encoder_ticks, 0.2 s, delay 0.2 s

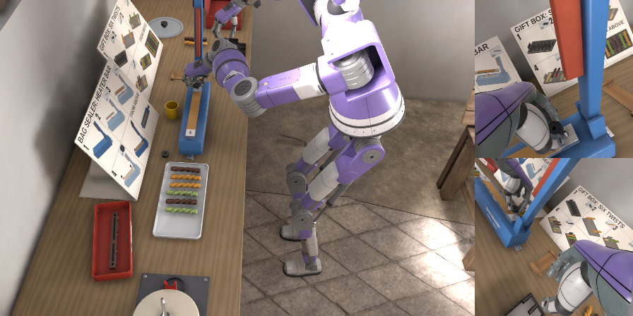R joints -17 64 31 105 83 -54 -25, 372 -452 923, 0 0 -100, 94 35 0, 34, tips 16 22 124, 24 71 125, 6 71 125, -10 40 66. L joints 78 -5 -87 75 23 -72 85, 484 -199 879, -1 -17 -99, -100 8 0, 19, tips 15 -30 124, 24 -63 126, 6 -65 125, -11 -43 55. Torso joints 483. Base. Camera 415 1246 2032, -5 -68 -74, -100 3 4
1853,2773,2404,3242,2990,1437,1760,34,16,22,124,24,71,125,6,71,125,-10,40,66,2933,1989,1063,2903,2308,1229,3020,19,15,-30,124,24,-63,126,6,-65,125,-11,-43,55,483,0,0,2048

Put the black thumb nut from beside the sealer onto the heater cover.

1853,2773,2404,3242,2991,1437,1760,34,15,22,124,24,70,125,6,71,125,-10,40,66,2929,1968,1062,2883,2302,1231,3022,4,16,-44,120,23,-55,124,6,-60,123,-10,-42,56,483,0,0,2048
